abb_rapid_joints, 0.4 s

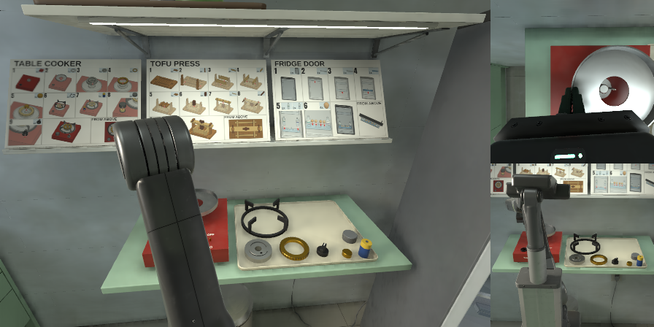R joints -27 38 68 -9 56 26, 663 206 146, 34 3 -94, 9 -100 0, 2. Torso joints 402. Base. Head -5 24. Camera -76 -6 619, 91 -8 -41, -9 -100 0
MoveAbsJ [-27.2,37.6,68.3,-8.9,55.8,25.7], vmax, fine, tool0;
g_MoveTo 1.9;
Set_torso [402.3];
Set_base [0.0,0.0,0.0];
Set_head [-4.9,24.0];

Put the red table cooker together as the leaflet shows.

MoveAbsJ [-28.7,38.7,67.3,-9.4,55.9,27.2], vmax, fine, tool0;
g_MoveTo 0.0;
